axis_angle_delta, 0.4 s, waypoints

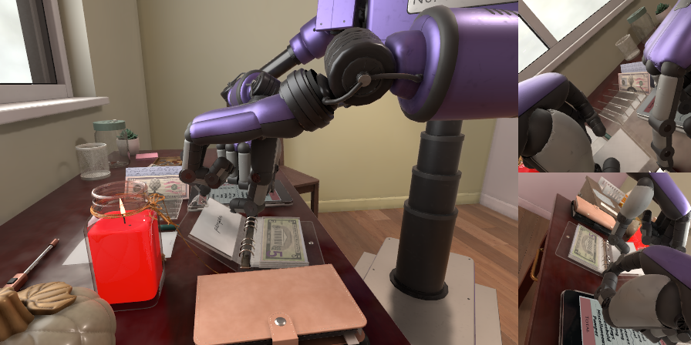R 618 -342 -3, 17 7 -98, 94 27 19, 0, tips 57 136 165, 50 193 212, 9 70 112, -17 66 103, -39 66 95. L 798 -311 67, 6 -30 -95, -22 93 -31, 25, tips 28 -45 199, 29 -116 197, 11 -76 129, -17 -71 115, -37 -69 104. Camera 1206 55 282, -80 -53 -28, -55 83 0

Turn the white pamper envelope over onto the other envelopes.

right position: -0.1 -0.1 -0.5; rotation: -0.37 0.93 -0.02 0.1; thumb: 0.0 0.0 0.0; index: 0.0 -0.2 0.1; middle: 0.0 0.0 0.0; ring: 0.0 -0.1 0.1; little: 0.0 0.0 0.0
left position: 0.1 -0.1 -0.4; rotation: -0.69 -0.47 0.55 0.8; gripper: 2.4; thumb: 0.1 -0.1 -0.3; index: 0.0 -0.1 0.0; middle: 0.0 0.0 0.1; ring: 0.0 0.0 0.0; little: 0.1 0.0 0.1
